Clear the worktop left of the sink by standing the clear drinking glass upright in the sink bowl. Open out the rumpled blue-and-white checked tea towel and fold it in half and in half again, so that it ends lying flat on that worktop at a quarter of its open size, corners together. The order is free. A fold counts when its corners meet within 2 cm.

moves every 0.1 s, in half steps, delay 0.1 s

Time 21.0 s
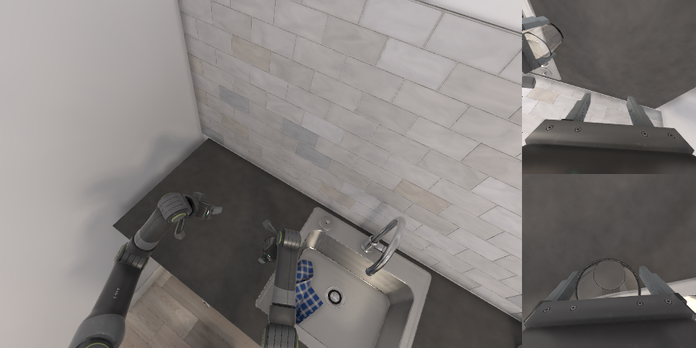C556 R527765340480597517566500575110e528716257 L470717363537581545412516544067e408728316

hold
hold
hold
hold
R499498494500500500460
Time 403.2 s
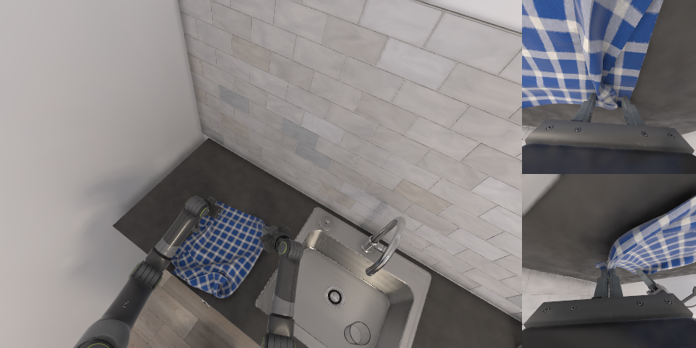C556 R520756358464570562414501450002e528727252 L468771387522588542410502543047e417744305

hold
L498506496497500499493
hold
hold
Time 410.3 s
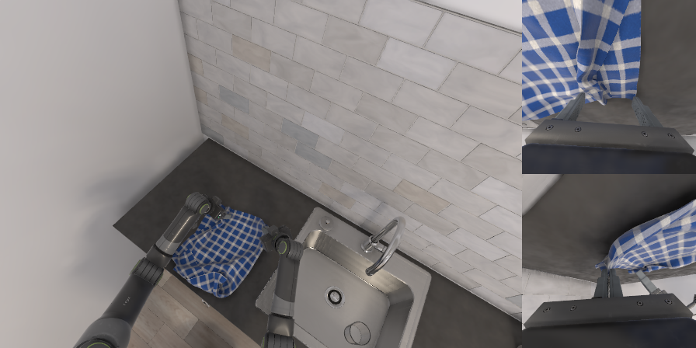C556 R520757359464570562414501450002e527727252 L475766384531588535423501564087e418742307

L501506502500478500500
L502512499500486500500
L501516497
L499518498500500500500
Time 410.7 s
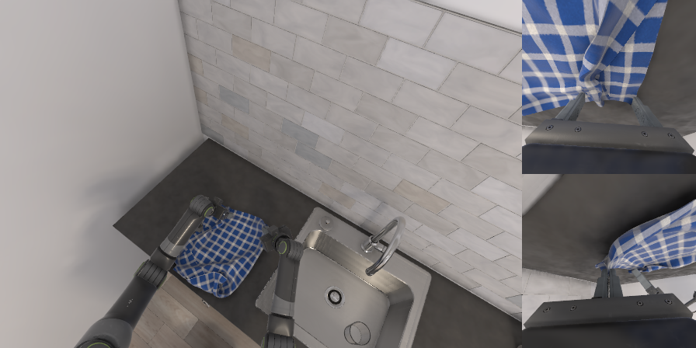C556 R520757359464570562414501450002e527727252 L475769385526588539415502552087e421744306

L499516498
L500508496500500500497
L500504496500500500490
L500504496498500501490
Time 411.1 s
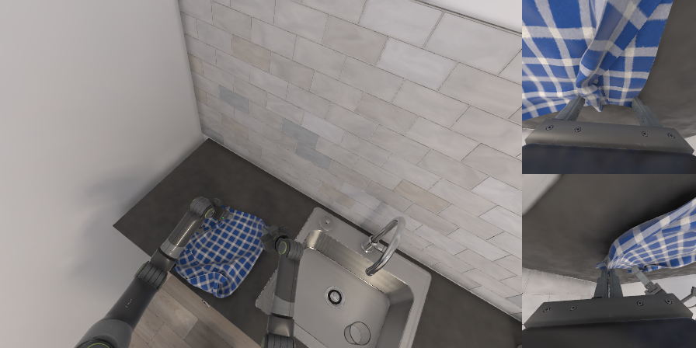C556 R520756358464570562414501450002e527727252 L475771385526588540415501553087e421744305

L500504496497500499490
hold
hold
hold
L500504496500500500494
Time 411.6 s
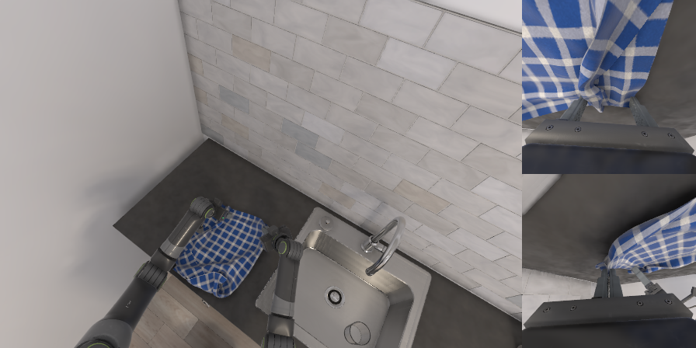C556 R520757359464570562414501450002e527727252 L475771385526588539415501553077e421744305

L504504494
L507504492497500499493
L507504492
L507504492497500499493
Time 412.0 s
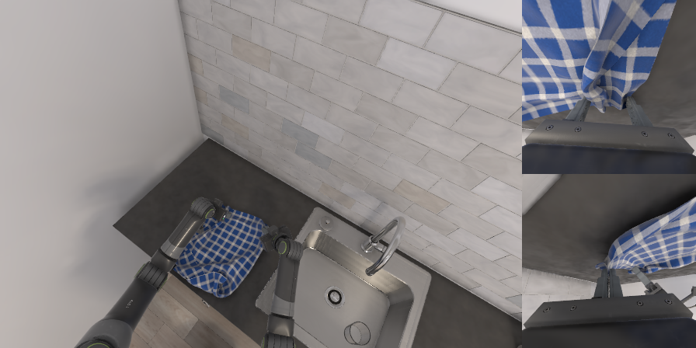C556 R520756358464570562414501450002e528727252 L475771384526588540415501552064e421745305

L509504491
L509504491500502500493
L508504489
L506504490497500499494
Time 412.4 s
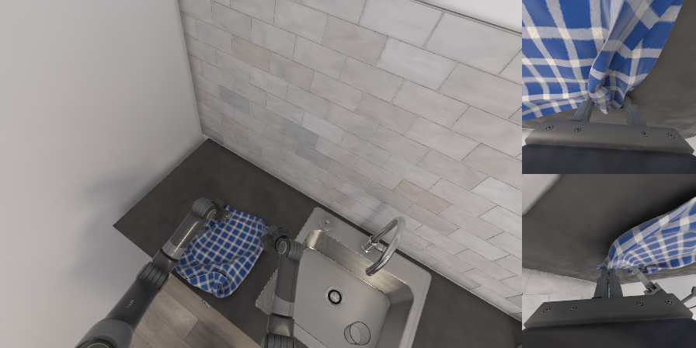C556 R520757359464570562414501450002e528727252 L477771384526588540415501553051e423745304

L507504492
L507504492
L507504492
L507504492
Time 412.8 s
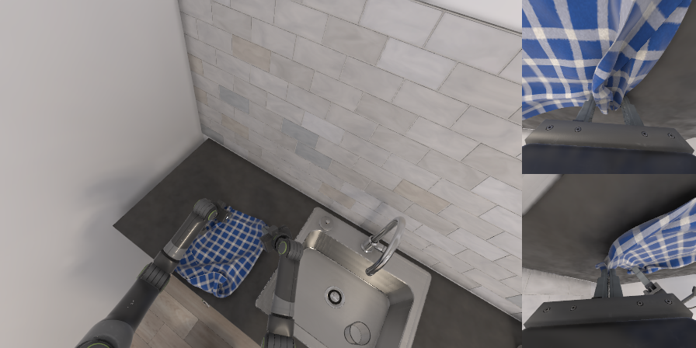C556 R520757358464570562414501450002e528727252 L478771383526588539415501553045e424745304

hold
hold
hold
L502502495499500498493
L501500493499500498490
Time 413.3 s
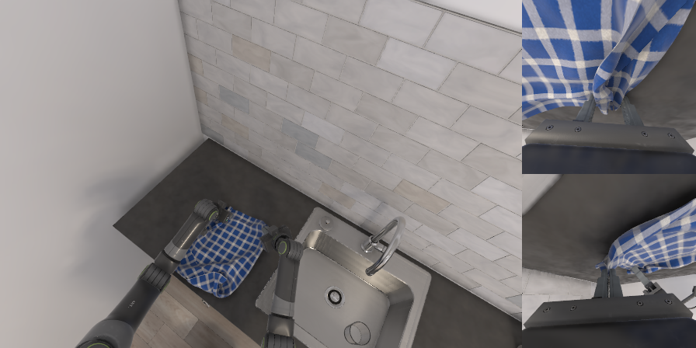C556 R520757359464570562414501450002e528727252 L479771382526588539415502553045e424745304

L500500496497500499490
L498500496497500499490
L498500496499500498490
L498500496500502500490
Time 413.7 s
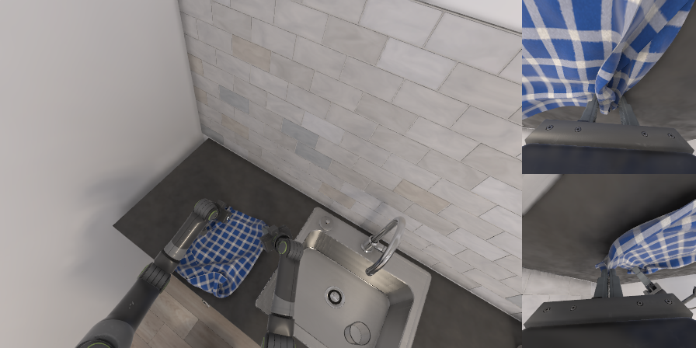C556 R520757359464570562414501450002e528727252 L479771382526588539415503552033e424745304

L496500497500502500490
L497500499500500500490
L497500499500500500490
L497500499500500500492
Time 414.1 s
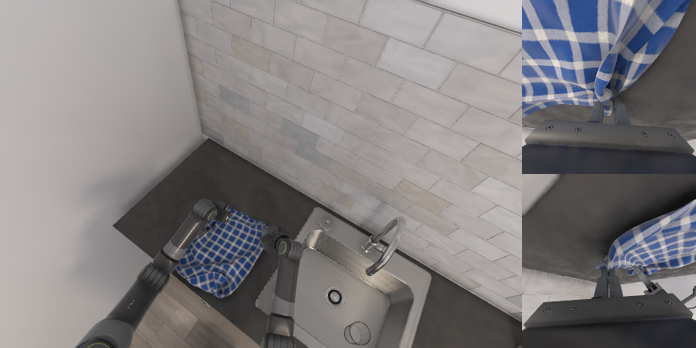C556 R520756359464570562414501450002e527727252 L478771382527588539415503553014e423745304

L497500499500500500493
L497500499500500500494
L497500499500500500494
L496500497500500500495
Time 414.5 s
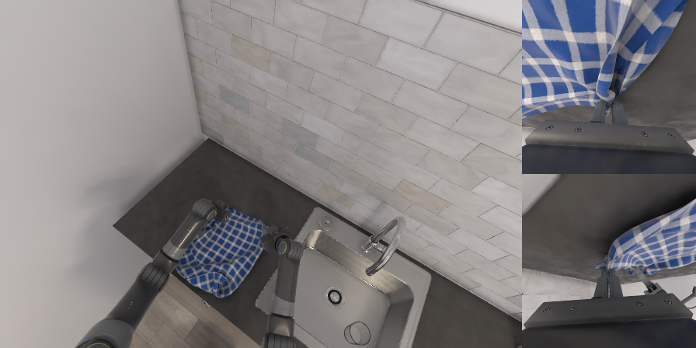C556 R520757359464570562414501450002e527727252 L478771383527588539415503553010e423745304

L496500497500500500495
L499500498501500502495
hold
L498498496
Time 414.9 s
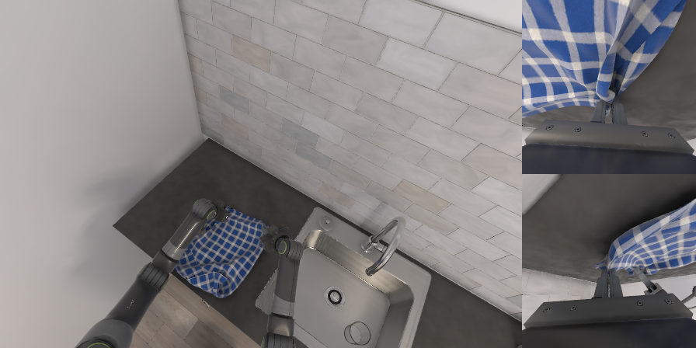C556 R520757359464570562414501450002e527727252 L478771383527588539415503553010e422745304

L497486499
L496474500
L497466499
L497466499
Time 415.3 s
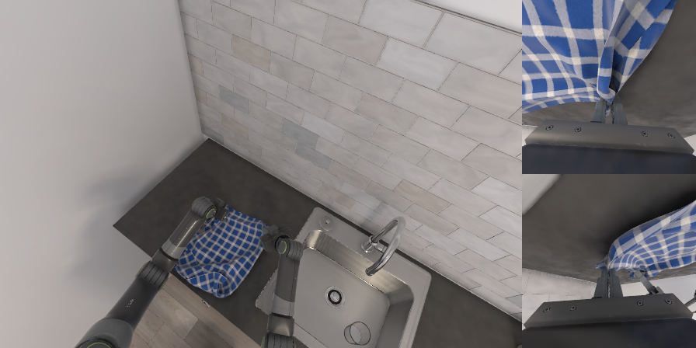C556 R520757359464570562414501450002e527727252 L477768383527588539415502553010e422744305

L497466499
L497468499
L497480499
hold
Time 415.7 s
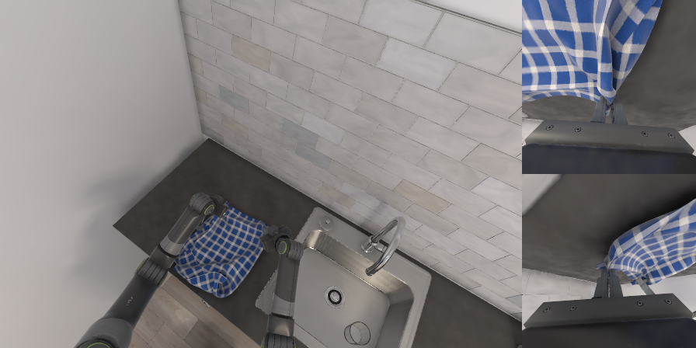C556 R520757359464570562414501450002e527727252 L476761384527588539415502553009e422742307

hold
hold
hold
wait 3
R504474496501502502500 L504472500505500497500
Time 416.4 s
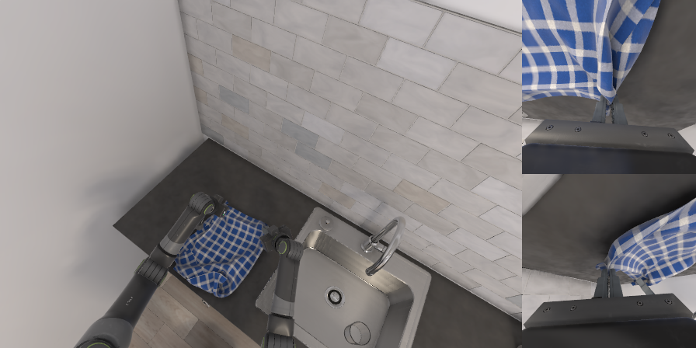C556 R520757359464570562414501450002e527727252 L476761384527588539415502553009e421742308

R510450493 L508446503513500494500
R512442492502502499500 L508436503514500493500
R511442495502504499500 L508436503514500493500
R512442496 L509436505516500492500
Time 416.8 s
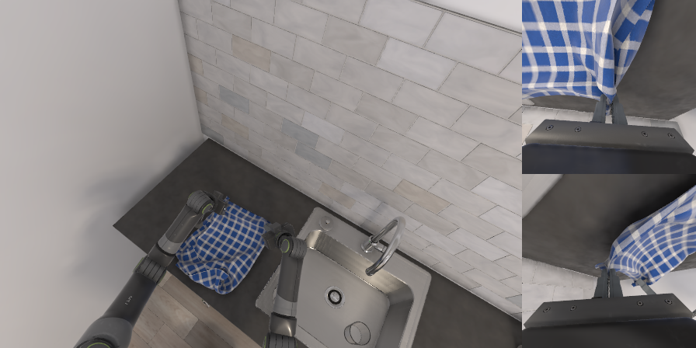C556 R522747358465569563413501451002e529726252 L478751385530583546415502553009e421740309

R512442496501502502500 L509438505516500492500
R512440496 L509440505514500493500
R512436496503502501500 L511438504514500493500
R514434497503504501500 L512430505514500493500
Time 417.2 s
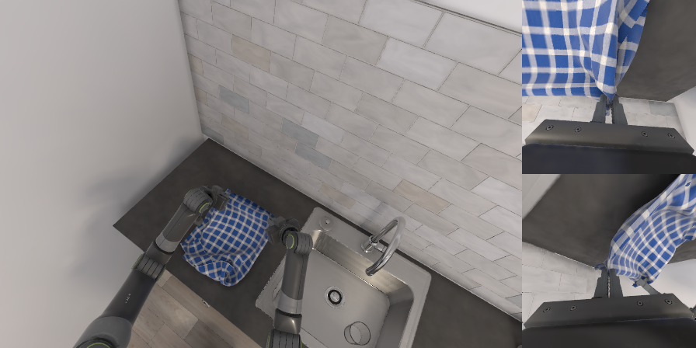C556 R525732358466568565412500453002e532721254 L480736387535575556415500553009e420737311

R515428499505504502500 L512422507513500491500
R516424501505504502500 L514420506513500491500
R516424501504504503500 L516420505513500491500
R516422501504502503500 L516418505513500491500
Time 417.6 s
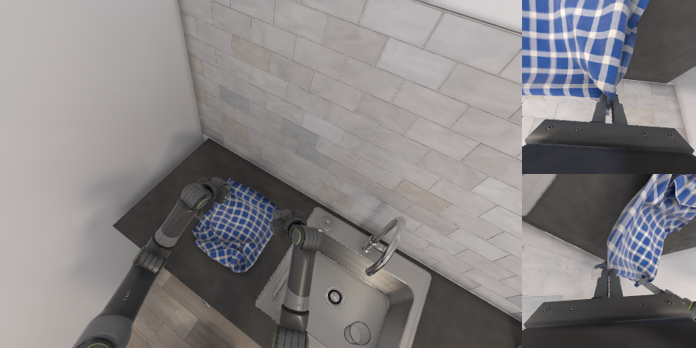C556 R528718359467566568410501456002e535715256 L483721388539567563415500553009e421732314

R517422503505502502500 L514418506516500492500
R517420503505504502500 L514418506516500492500
R516420501505504502500 L515418508513500491500
R517422503504504500500 L515420508513500491500
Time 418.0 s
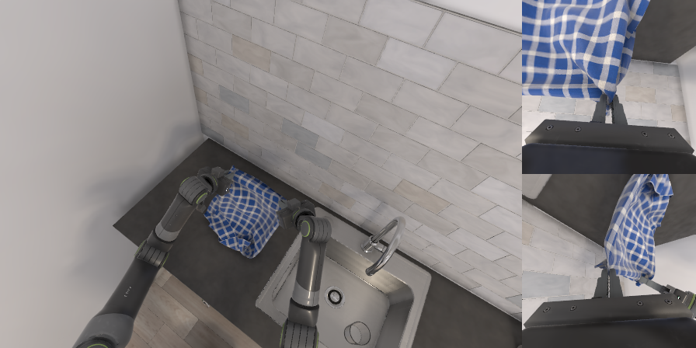C556 R532699361467563571409500458002e540702259 L486701391544556570415500553009e425723320

R515426504503504501500 L515422508513500491500
R515434504504504503500 L512430507513500494500
R513442503505504502500 L512438505509500496500
R512446501 L510444506507500496500
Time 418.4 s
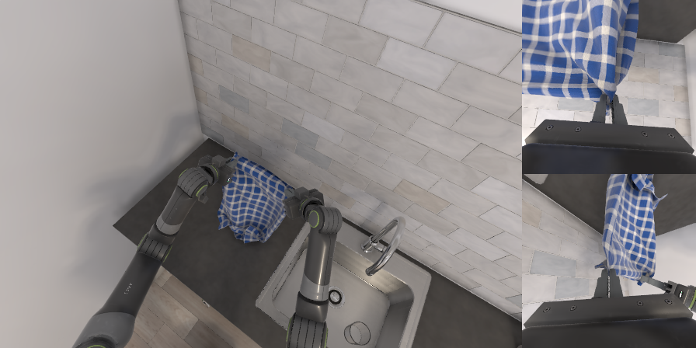C556 R535686363468561573408500460002e542692260 L489687393546548574415500553009e428718322

R512446501503502501500 L509444505509500496500
R511446504504504503500 L509444505509500496500
R513446503505504502500 L510444506508500494500
R512446501504504500500 L510442506508500494500
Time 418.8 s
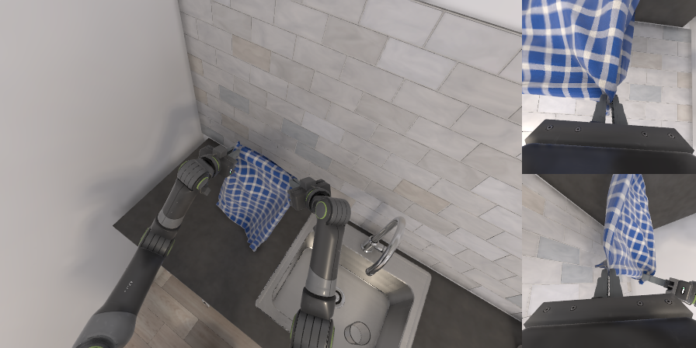C556 R537674365469558575408500462002e543681261 L491675395548542577415500553009e431711324

R510446502 L510444506507500496500
R511446504503502501500 L510444506509498496500
R511450499504504500500 L509448505509498496500
R505470493 L505466502
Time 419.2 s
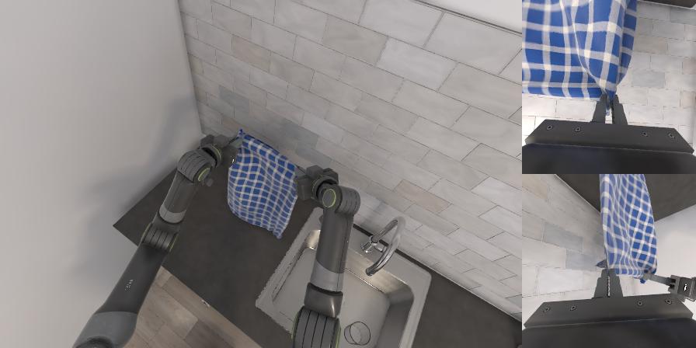C556 R540662368470556577407500463002e541664260 L494663398549536579415500553009e434704326

hold
hold
hold
L500498496
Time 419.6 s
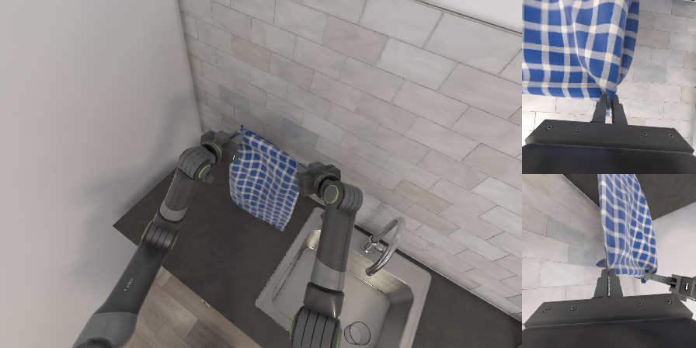C556 R540660368471556578407501464002e540657259 L494661398549534580415500553010e436701326

hold
hold
hold
hold
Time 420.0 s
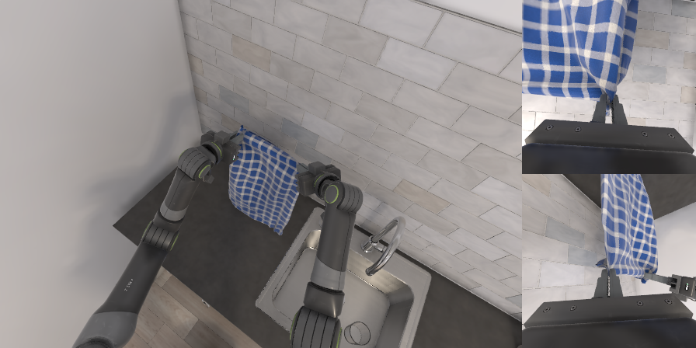C556 R540660368471556578407501464002e540657259 L494660398549534580415500553009e436701326

R498500487501500502500
hold
R500500487
hold
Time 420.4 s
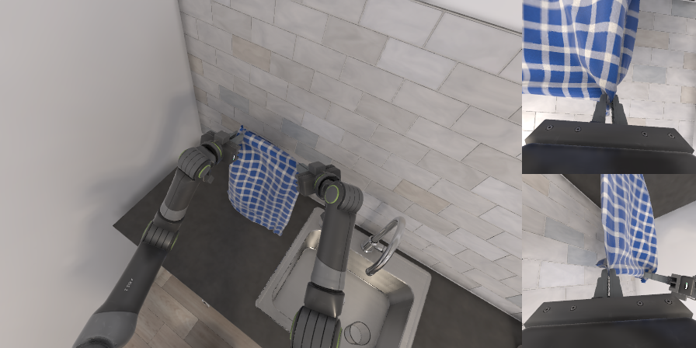C556 R540660368470555578407500464002e540657259 L494661398549535580415500553009e436701326

hold
hold
hold
hold
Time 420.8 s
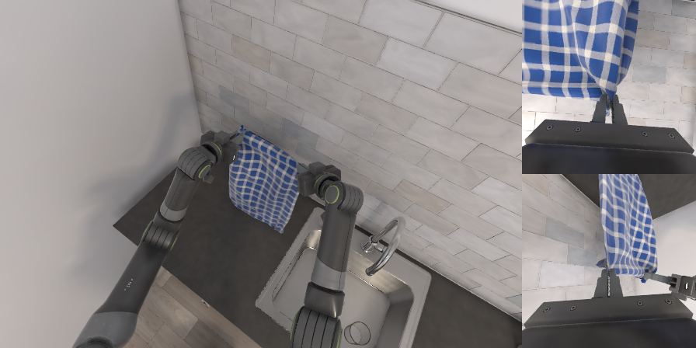C556 R540660368470556578407500464002e540657259 L494661398549535580415500553009e436701326

hold
hold
hold
hold
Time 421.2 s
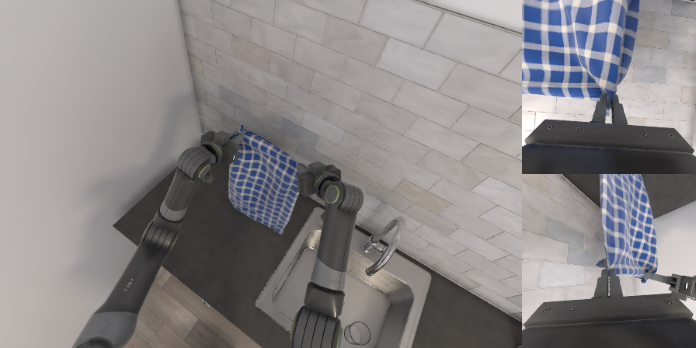C556 R540660368470555578407500464002e540657259 L494661398549535580415500553010e436701326

hold
hold
hold
hold
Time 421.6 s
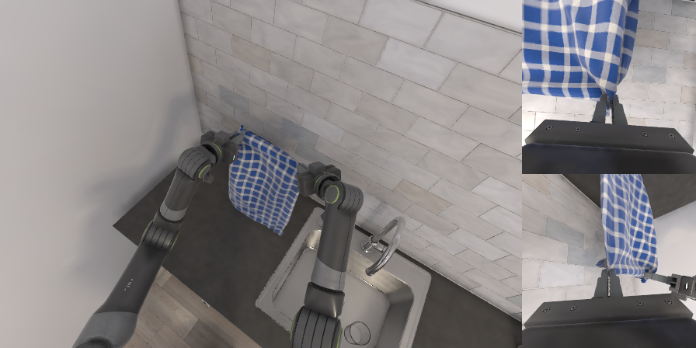C556 R540660368470555578407500464002e540657259 L494661398549535580415500553010e436701326

hold
hold
hold
hold
R496514482 L495512489
